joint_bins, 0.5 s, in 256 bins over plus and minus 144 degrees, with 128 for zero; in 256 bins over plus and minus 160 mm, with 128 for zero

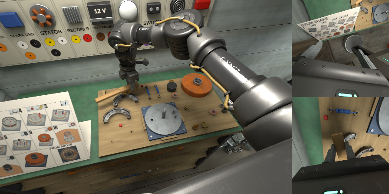R joints 94 2 -115 54 -72 17 41, 638 -110 95, 0 -1 -100, -97 -23 0, 29. L joints 0 138 35 118 -66 54 120, 372 342 496, 16 -15 -97, -55 -83 4, 110. Torso joints 738. Base. Head -18 50. Camera 123 -24 629, 61 -20 -77, -31 -95 0

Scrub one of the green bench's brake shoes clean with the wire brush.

132 130 126 149 133 125 113 0 128 128 128 128 128 128 128 255 128 128 128 128 128 128
